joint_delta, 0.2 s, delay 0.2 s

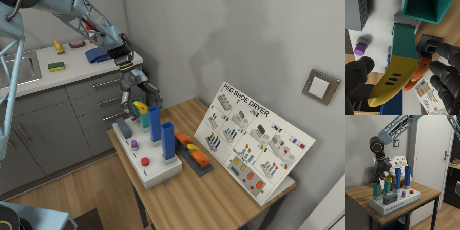R joints 10 33 3 100 -27 63 48, 658 -190 184, -26 -34 -90, 77 -63 2, 89, tips 0 -58 176, 30 61 180, 0 55 178, -30 62 180. Torso joints 479. Base. Camera -33 -448 753, 75 15 -64, 17 -99 -3

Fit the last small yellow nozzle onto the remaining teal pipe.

R498497501498502506500499t500501500i500493498m500499500r500493498 B500500500
